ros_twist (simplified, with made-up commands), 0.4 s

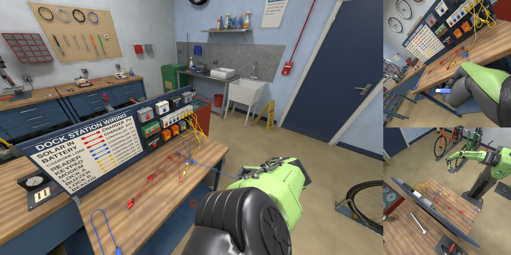R 60 -519 131, 22 92 -32, 95 -28 -14, 0, tips 15 39 123, 16 61 125, 6 45 63, -10 43 56. Base. Head -60 36. Camera 94 -77 744, 41 -70 -58, -86 -50 0

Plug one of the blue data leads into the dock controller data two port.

twist: {linear: {x: -0.197, y: 0.028, z: 0.018}, angular: {x: -0.08, y: 0.12, z: -0.01}}
gripper: {position: 0.000}
thumb: {thumb_x: -0.006, thumb_y: -0.029, thumb_z: 0.025}
index: {index_x: -0.008, index_y: 0.026, index_z: 0.026}
middle: {middle_x: 0.000, middle_y: 0.001, middle_z: -0.003}
ring: {ring_x: 0.000, ring_y: 0.003, ring_z: -0.002}
cmd_vel: {linear: {x: 0.000, y: 0.000}, angular: {z: 0.000}}
head: {pan: 0.00, tilt: 0.00}
